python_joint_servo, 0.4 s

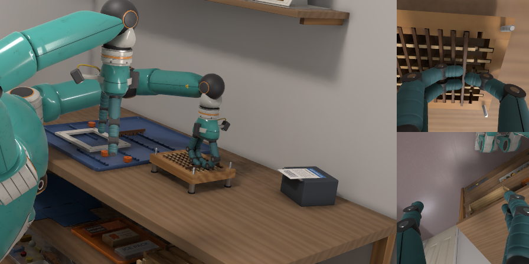R joints 67 143 2 108 -31 109 122, 292 -329 270, 0 0 -100, 0 100 0, 126, tips 0 -75 146, 12 74 147, -12 74 147. L joints 127 57 -75 78 -80 98 -12, 601 150 52, 0 0 -100, 45 -89 0, 1, tips 0 11 129, 12 -7 129, -12 -8 130. Torso joints 306. Base. Camera 177 -1576 637, 22 94 -26, 97 -20 11
right.servo_j([1.171, 2.489, 0.035, 1.884, -0.549, 1.894, 2.125])
right.gripper.move(0.126)
right.move_thumb(0.000, -0.075, 0.146)
right.move_index(0.012, 0.074, 0.147)
right.move_middle(-0.012, 0.074, 0.147)
left.servo_j([2.218, 0.991, -1.308, 1.365, -1.391, 1.711, -0.213])
left.gripper.move(0.001)
left.move_thumb(0.000, 0.011, 0.129)
left.move_index(0.012, -0.007, 0.129)
left.move_middle(-0.012, -0.008, 0.130)
torso.move(0.306)
base.move(0.000, 0.000, 0.000)

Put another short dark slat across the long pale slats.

left.servo_j([2.216, 0.991, -1.309, 1.368, -1.391, 1.708, -0.212])
left.gripper.move(0.009)
left.move_thumb(0.000, 0.015, 0.129)
left.move_index(0.012, -0.012, 0.130)
left.move_middle(-0.012, -0.012, 0.130)
